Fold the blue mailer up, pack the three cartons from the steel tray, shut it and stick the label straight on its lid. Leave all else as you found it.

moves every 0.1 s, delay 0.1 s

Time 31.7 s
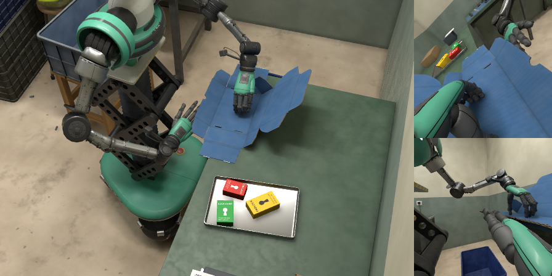C550 R463897603488553584579454540028t555604574i527643597m503650606r482642601l460623585e379848552 L523888615501600499525501597075t515500624i521409625m504410625r487407621l472406607e498848714

R503459497498501535500m503505494 Lt500497500m500497501
R508462498493504530500m503506492
R512467500489506523500m503505493e510462472 Li500498500
R516472501486506517500 L500509501t500497500m500497501
R519475500484506514500 Lt500496500i500497499
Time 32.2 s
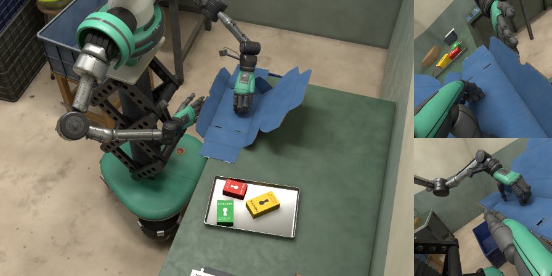C550 R464879603465549580593504538028t555604574i527643597m504651606r482642601l460623585e382830536 L523888615501600499525501597076t515499624i521409626m504409625r487407621l472406607e498848714

R520480498483503510500 Lm500496501
R519488495483498504500m502507491 Lt500496501
R517496492479493496500m502507490 Li500501500
R514503490473489488500m501507490 Lt500496501i500502501
R513507489470487482500m500506490 Lt500496501
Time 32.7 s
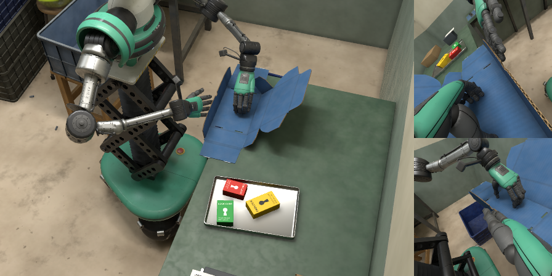C550 R471873601459569560591523535029t555604574i527643597m506653603r482642601l460622586e391825532 L523888615501600499524500597076t515499624i521407625m504409625r487407621l472406607e498848714

R514509489471486478500m499504492l500502498 Lm500496502
R517513486473485476500m498504494
R520518483475484474500m498500500l498503497 Lm501497502
R521520482479485477500m499496505r499504494l498503496 Lt500498500m501499501
R519519484483487482500r498505493l498503496 Lt500495500i500502500m501502500
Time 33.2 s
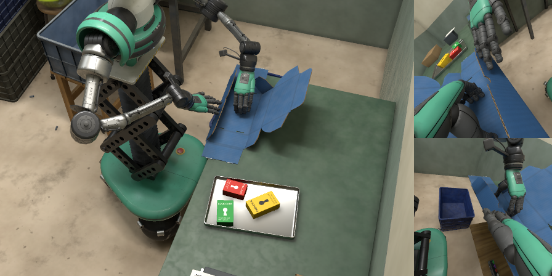C550 R478881593483598513586508550032t555604574i527643597m505658596r485641603l461622586e394826531 L523888615502600499524501597075t515497625i521408626m503408626r487407621l472406607e498848714

R514513489489492489500r496505492l499501499 Lt501490500i500505500m501503499
Rm500499501r495506492l500500501 L499510502m501503500
R502501499500501500500r494505492 Lt501491500
R499498502503503504500r494505492l501499501 Lt501494500i500503500m501501500
R493491507509508510500r494505491 Lt501496500i500502500
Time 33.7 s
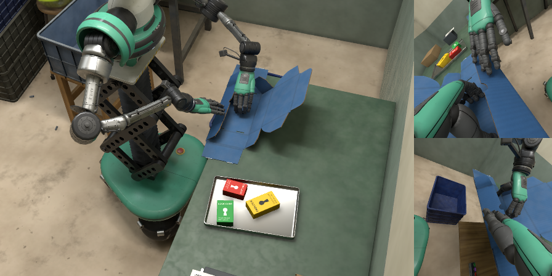C550 R482884590495600501582503557030t555604574i527643597m505653602r485644600l460624585e394827532 L523888615501600499524500597073t515497624i521409625m503408625r487407621l472406607e498848714

R487483513516513518500r494505490 Lt500498500i500501500
R484481515522516522500r494506489l500499501 Lm501500501
R485484514525515523500r495505490l500499501 Lt500499501
R486489510529515522500r497500496l499502497 Li500500501
R487492507532515521500r498500499 Lt500500501
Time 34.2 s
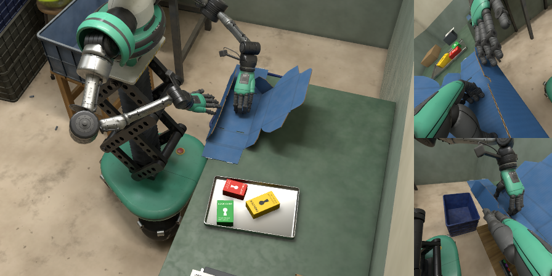C550 R474876598469589535590515542030t555604574i527643597m505653602r480651587l461619590e393825531 L523888615501600500524500597073t515497624i521409625m504409625r487407621l472406607e498848714

R488495504531515518500r499499501
R488497502526512514500r499500501
R485499495516504506500r500499502
R481500486504493496500r501499503 Lt500497500i500501500
R477502472495482486500r501499503 Lt500496500i500502500m500501500
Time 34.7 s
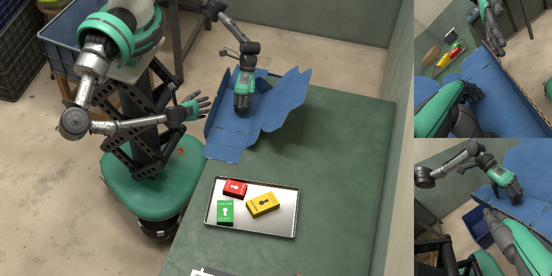C550 R466873599462560571592519534030t555604574i527643597m505653602r479648590l461620589e386821531 L523888615501600499524500597072t515496625i520410626m504409625r487407621l472406607e499848714

R476503460490474478500r502498505
R479503453488473476500r502496506 Lt500497500i500501500
R483502451488476478500r502497504 Lt500498500m501500500
R491503445489483482500 Lt500499500i501500500
R500505435490489486500
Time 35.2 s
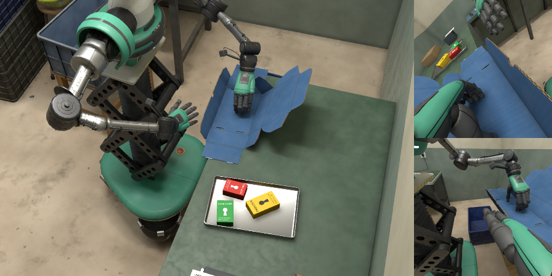C550 R456875577465584543575497566030t555604574i527643597m505653602r482645597l460620588e383803528 L523888615501600499525500597073t515497624i520410626m504409625r487407621l472406607e499848714

R513506427491493490500
R523506424493496492500 Lt501500500
R534507437494498493500
R542508456494500494500e525555505
R552510474494503494500 Li500499500
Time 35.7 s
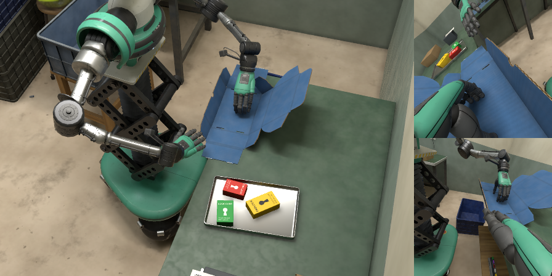C550 R467877543478593529568493573030t555604574i527643597m505653602r482645597l460621588e385811529 L523888615501600499524500597073t515497624i521410625m504409625r487407621l472406607e498848714

R559511481494506495500
R559512485494508495500
R555511488494508496500
R540508492496506497500 Lt500501500
R523504497498504498500
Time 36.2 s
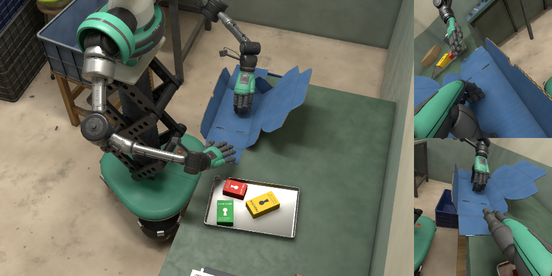C550 R493883534489597523575493566030t555604574i527643597m505653602r482645597l460621588e404830532 L523888615501600499525500597073t515497624i521409625m504409625r487407621l472406607e499848714

R510502499
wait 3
Rl500499501
Rl500502497
hold
hold
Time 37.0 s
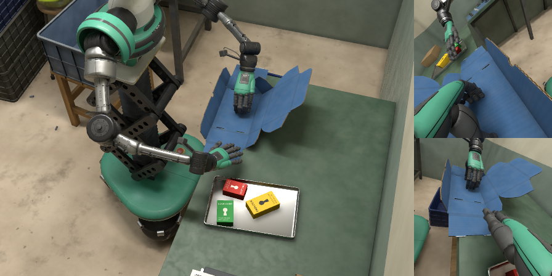C550 R497883534491597522576493564030t555604574i527643597m505653602r482645597l461620589e408832533 L523888615501600499525500597073t515497624i520409625m504409625r487407621l472406607e499848714

R502501500 L500501503t500495500i500503500m500503500r500509500l500508502
L501491505t501482500i500510500m500507500
R501500500 L501476504t502468497i500518500m500511500
L504463503500501502500t503460491i500523498m500514499r500505500l500504500
L518457507502504512500t503466489i500522496m500516498r500509500l500508500
L534456513503508522500t498513503i501499500m500501501r500504500l500503500
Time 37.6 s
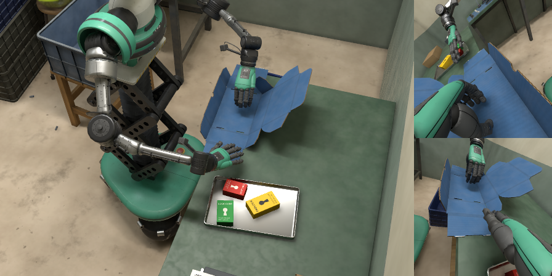C550 R498883534490597522576493564030t555604574i527643597m505653602r482645597l461621588e408832533 L523880617500600500525500597030t517467622i520426625m504420625r487416621l472415609e501846715

L543462517503510526500m500501502r500505500l500504500
L543471518503511526500m500498501r500503500l500503500
L531481514502508519500i500497501
L514490507t500503500m500501500
hold
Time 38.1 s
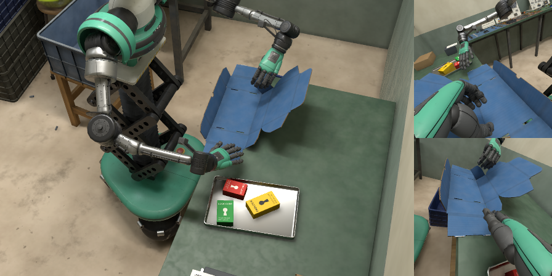C550 R498883534490597522576493564030t555604574i527643597m505653602r482645597l461621588e408832533 L540863624463593506538509592039t514479625i521426625m504425625r487424621l472422609e512833700

hold
L500501500
hold
hold
hold
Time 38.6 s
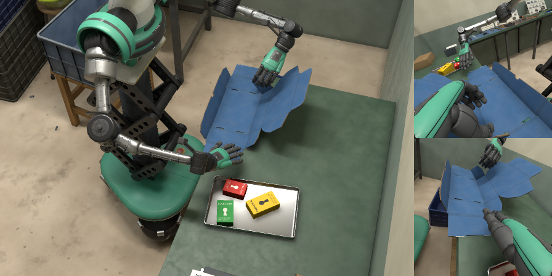C550 R497883534490597522576493564030t555604574i527643597m505653602r482645597l461621588e408832533 L540863625462592507538509592040t515480624i521426626m504426626r487425621l472423609e512833699

L509496508500501503500
Rl500499501 L518494516501502505500
Rl499502497 L519494517500502504500
L512498513500501502500
L506501508
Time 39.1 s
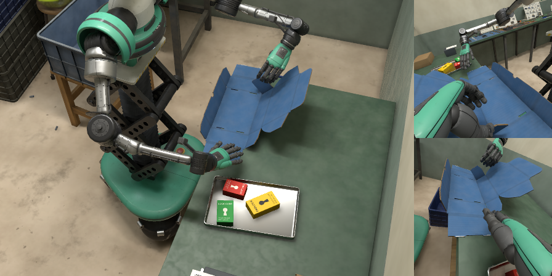C550 R497883534491597522576493564030t555604574i527643597m505653602r482645597l461620589e408832533 L545861630457590508539511591040t515480624i521426626m504426626r487425621l472423609e514829697

L501504505
L494514503
L488525503
L485532503
L485532503
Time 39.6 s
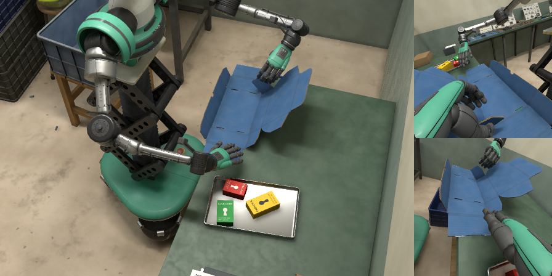C550 R497883534490597522576493564030t555604574i527643597m505653602r482645597l460621588e408832533 L544866632457590508540511591040t515480624i521426626m504426626r487425621l472423609e512832700

L488525503
L493515502
L497505500
hold
hold
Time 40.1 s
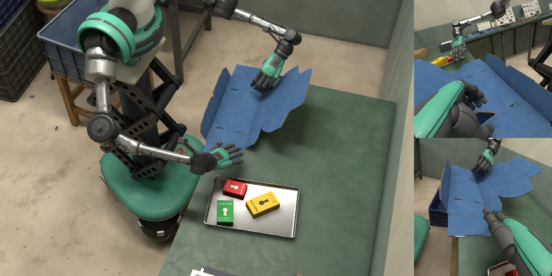C550 R497883534490597522576493564030t555604574i527643597m505653602r482645597l460621588e408832533 L539877633457590508540511591040t515480624i521426626m504426626r487425621l472423610e509837703

hold
Lt500495500i500506500m500505500r500504500l500504500
hold
Rl500499501 Lt500495500i500506500m500505500r500505500l500504500
Rl500502497 Lt500496500i500506500m500506500r500504500l500504500
Lt500496500i500506500m500505500r500504500l500505500
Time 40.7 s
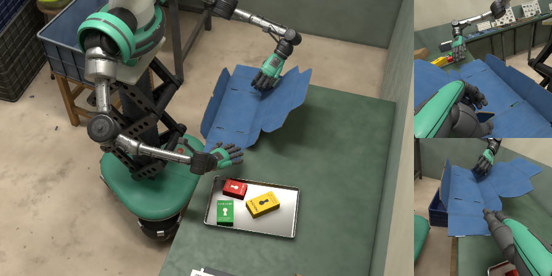C550 R497883534490597522576493564030t555604574i527643597m505653602r482645597l461620589e408832533 L539877633457590508540511591029t515475624i521432626m504431626r487430621l472427610e509837703

Lt500496500i500507500m500506500r500504500l500505500
Lt500495500i500507500m500506500r500504500l500505500
Lt500495500i500507500m500506500r500504500l500506500
Lt500495500i500507500m500506500r500504500l500506500
Lt500495500i500507500m500506500r500504500l500506500
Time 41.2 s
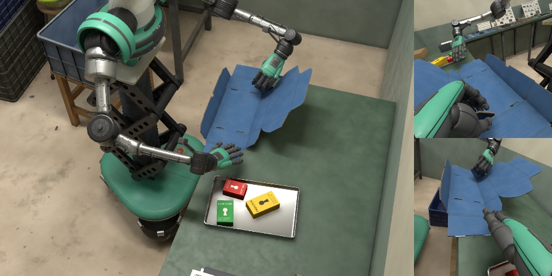C550 R497883534490597522576493564030t555604574i527643597m505653602r482645597l461621588e408832533 L539877633457590508540511591013t515469625i521442626m504440626r487436621l472435610e509837703

Lt500495500i500506500m500506500r500504500l500506500
Lt500495500m500506500r500504500l501506500
Lt500495500r500504500l501506500
Lt501493498i500506498m500502499r500506500l500508500
Lt502479492i499513495m500505497r500510500l500508500
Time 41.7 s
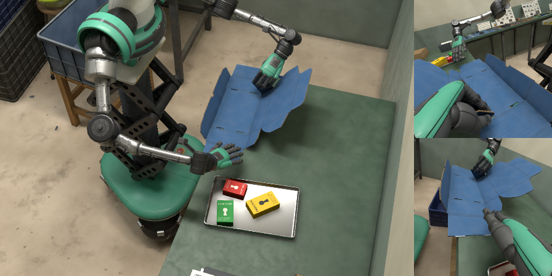C550 R497883534490597522576493564030t555604574i527643597m505653602r482645597l461621588e408832533 L539877633457590508540511591000t515464625i521449626m504448626r487442621l473444610e509837703

Lt504467483i498520491m500508495r500510500
Lt505463479i497522489m500509494l501503499
Lt505462479i496523488m501510495r501505498l502503498
Li497525487r501506497l501502499
hold
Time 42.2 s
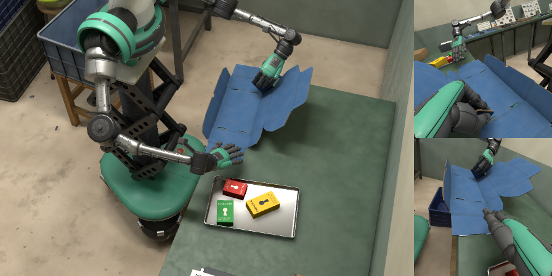C550 R497883534490597522576493564030t555604574i527643597m505653602r482645597l461621588e408832533 L539877633457590508540511591000t515461624i521449626m504450625r487451622l473451609e509837703

Lr501504498l499500500
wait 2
Rl500499501 Ll501501500
Rl499502497
hold
L500500500500500499500
L499500500500499498500
L497501500501497494500
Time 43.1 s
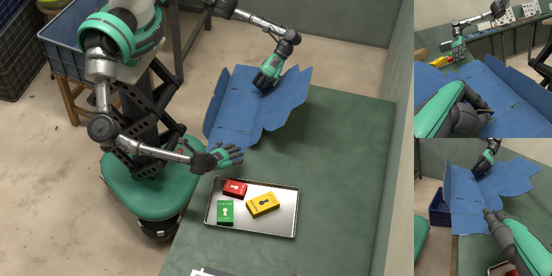C550 R497883534490597522576493564030t555604574i527643597m505653602r482645597l460621588e408832533 L539877633458590508540511591000t516462624i522450626m505450625r487451621l473452609e509837703

Rl500502497 L494503499502494487500
L491505498502491481500
L489506497501489478500
L489507496500487478500
L490507496498487479500e487504532
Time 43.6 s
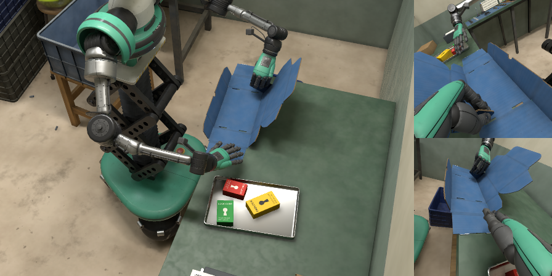C550 R497883534490597522576493564030t555604574i527643597m505653602r482645597l461620588e408832533 L537879632483598507528498596000t516462624i522450626m505450625r487451621l473452609e505841714

L492507496497488480500
L492508496497488481500t503463480m500508496
L492509495496487482500
L493508494496486483500
L494507493497484486500
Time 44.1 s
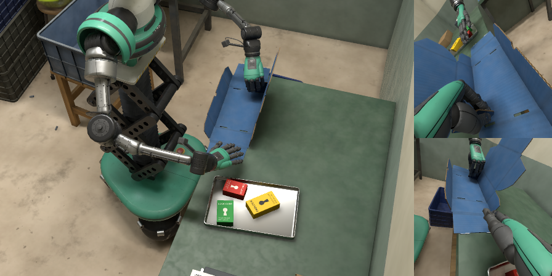C550 R497883534490597522576493564030t555604574i527643597m505653602r482645597l461620588e408832533 L534883629515599503505497600000t516462624i522450626m505450625r487451621l472452609e497843727

L496505491497481489500
L498506492497483492500
L499508495499490495500
L500510499
L501511500
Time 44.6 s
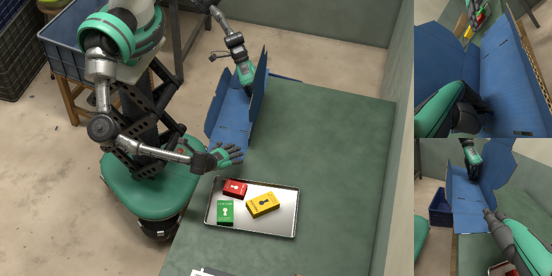C550 R497883534491597522576493564030t555604574i527643597m505653602r482645597l461620588e408832533 L533886626529596505480501598000t516462624i522450626m505450625r488452621l473452609e491849727

L501513501500500501500
Lt505463480i496524488m499509495r501504498
hold
hold
hold
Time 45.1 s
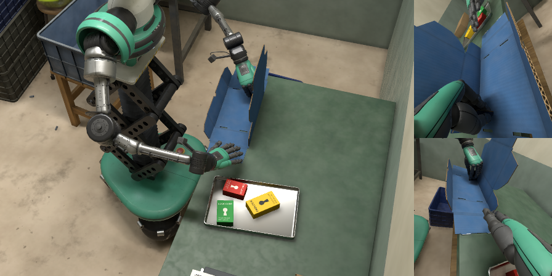C550 R497883534491597522576493564030t555604574i527643597m505653602r482645597l461621588e408832533 L533886626530595504480503598000t515462624i522451625m502451624r488452621l473452609e491849727

R519503507500501500500
R537507515501503499500
R556512524501504498500
R561514527501505498500
R543513525500502498500
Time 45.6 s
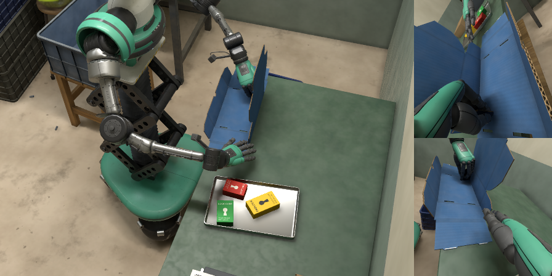C550 R512886541493597524579491561030t555604574i527643597m505653602r482645597l461621588e418836537 L533886626530595504480502598000t515462624i522451625m502451624r488452621l473452609e491849727

R514510518498498498500
R481507511494492498500
R464504508492486499500
R468502508489482499500l500499501
R482500512487481498500l499502497
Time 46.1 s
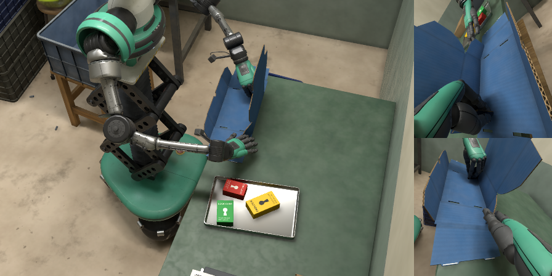C550 R510890549493599515571494571030t555604574i526644596m505653602r482645597l461621588e419838539 L533886626530595504480502598000t515462624i522451625m502452624r488452621l473453609e491849727

R485493523485489500500
R481488533483498503500
R482488542484505503500i504501499e481489491
R491491543487508501500i506503497
R502495539490509499500i506504496m501500500
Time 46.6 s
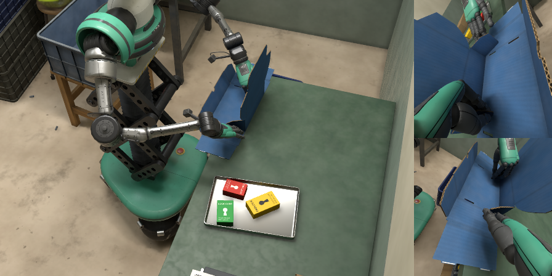C550 R500886560492599488565515574026t555604574i521638602m502651604r482645597l460621588e410834535 L533886626531595504480503598000t515463624i522451625m502452624r488452621l474453609e491849727

R510497537493507498500i507505495m504502498l500502497
R514497538493506496500i507505495m504506495
R516496540492505494500i508508492m505509492
R516497533490505493500i502505495m505511490r502506494
R517497524490505493500m506513487r503508492
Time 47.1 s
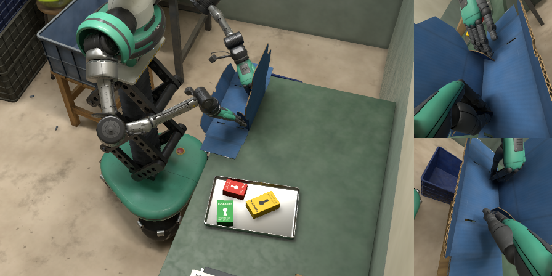C550 R503885575494596474577521560023t555604574i529641599m501642613r480638604l461620588e413837537 L534886627531595504479503598000t515463624i522450625m502452624r488454620l475454608e491849728

R515498514492504494500i499502497m506514485r503509491 L495512498
R512500505494504495500i498499501m501505494r501506494
R507501499m498500500r500504496
R503501497500500500500m498498503r498503497
R497502489505496504500i499499501r497504495
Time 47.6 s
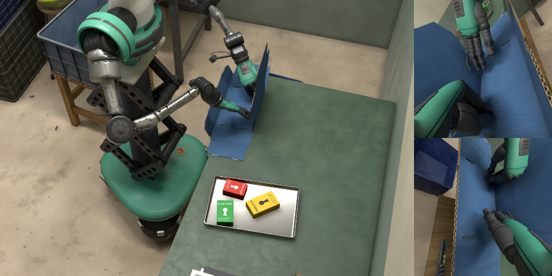C550 R508884580500593463582521553031t555604574i527644596m505655600r486644598l461620588e418842541 L534886626531595504479503598000t515462624i522450626m502452624r488454620l475453609e491849728

R491502481511492507500
R485503472514490509500r496502497
R482502466515489509500r497501499
R481501461512490507500r497500500
R482498455510490506500r500498503
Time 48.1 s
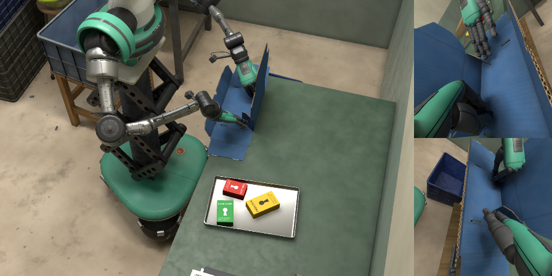C550 R502885570493598480571519568030t555604574i527643597m505653602r481648593l461620588e412836536 L534886626531595504479503598000t515462624i522450626m502452624r488454620l475453609e491849728

R482496444510487505500r501497503 L496509499
R481495435513484504500r502497503 L496506499
R480496436515483503500 L497501499
R476498449515485504500 L498496500
R462504477514491505500 L499495500
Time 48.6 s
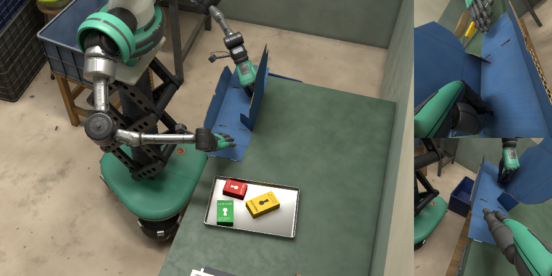C550 R493883542489599499551507586030t555604574i527643597m505653602r483644597l461621588e407829531 L533886626530595504480502598000t516462624i522450626m502452624r488454620l474453609e491849727

R444511504512498506500 L500498501
R428517522510503507500 L500506501
R426519527508504508500 L499511501
R449516527506503506500 L499512501
R480512525 L500513501
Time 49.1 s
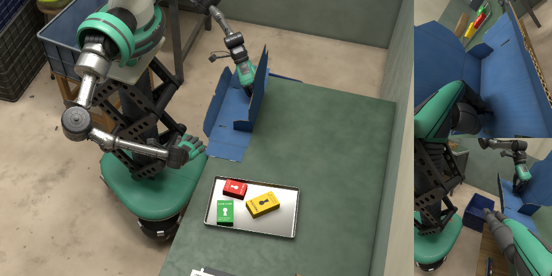C550 R463889545479597516550496587030t555604574i527643597m505653602r483644597l461621588e389819529 L533886626530595504480502598000t515462624i522450626m502452624r488453620l473453609e491849727

R505508527e502502500
R517505528500500501500e508512501
R533496513494499498500e516520502
R547488497489498495500e525525503
R556480488485495493500l500499501e533524503
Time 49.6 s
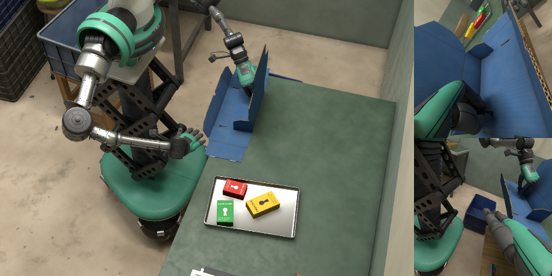C550 R469890556480597513550499587030t555604574i527643597m505653602r483644597l461621588e389820530 L533886626530595504480502598000t515462624i522450626m502452624r488453620l473453609e491849727

R555480491484492493500r499500501l499502497e538520503
R549482501486488493500
R543486511489485494500r498501499
R536490518492483496500r499500500
R532493520493482496500m499501499r500501499
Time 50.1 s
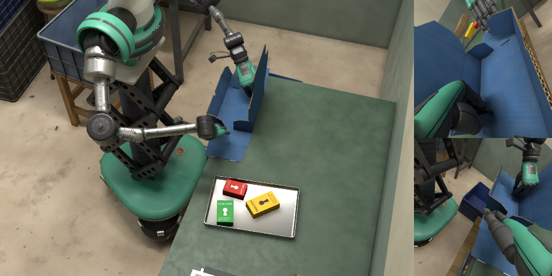C550 R493882555492599488533514593029t555604574i527643597m506653603r482644598l460621588e408830532 L533886626530595504480502598000t515462624i522450626m502452624r488453620l473453609e491849727

R529495520494477496500l500502497
R527496519493475495500m498501498
R518494519491482498500
R507492518490494502500m499502498
R498491517490504506500m499501499
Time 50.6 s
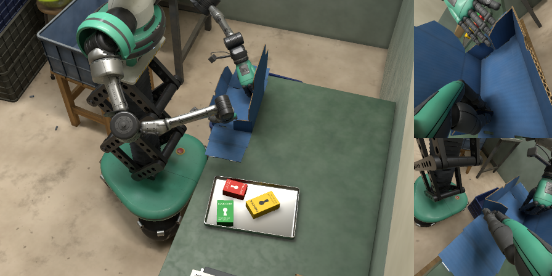C550 R504879565503596474501526597029t555604574i527643597m504652603r482645597l461620588e425833537 L533886626530595504480502598000t515462624i522450626m502452624r488453620l473453609e491849727

R493492516492510507500m500501499
R491495516494512507500m500501499
R491497513496511505500m501500500
R495499507i501501499
R500501500501501500500
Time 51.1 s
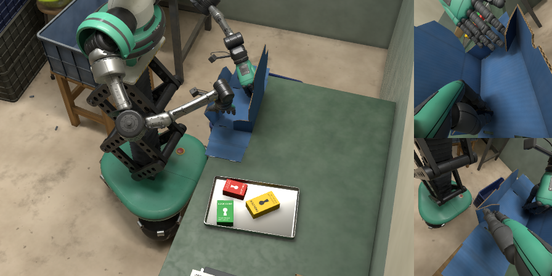C550 R499876572489592464513538592030t555604574i526643598m504654601r482645597l461620588e429833539 L533886626530595504480502598000t515462624i522450626m502452624r488453620l473453609e491849727

R508505487506492495500i501502498
R513508475510485491500
R507510466512491492500
R496509464511503496500
R486508463511512500500i500499501
